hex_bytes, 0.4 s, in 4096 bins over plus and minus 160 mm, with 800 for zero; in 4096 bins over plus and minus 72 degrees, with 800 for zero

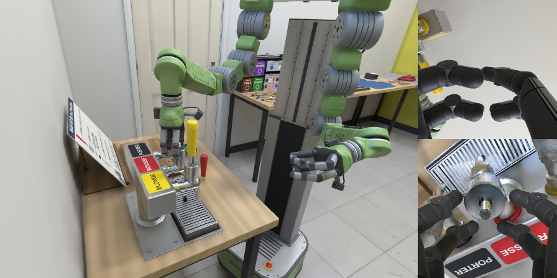R -96 365 645, 0 100 0, -6 0 -100, 48, tips 19 -33 146, 18 31 146, -18 18 144, -18 -18 144. L 217 312 459, -91 16 -39, 32 -35 -88, 0, tips 0 0 146, 18 -11 108, -18 -11 108, -18 11 108. Base. Camera 605, 2 45 89, 100 -4 0

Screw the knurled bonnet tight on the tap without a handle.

84D8A27F97FE7FE2C5A528008328008007F080080083080F8007C8811800800800800800800FFF800800800800800800800800800800800800800800800
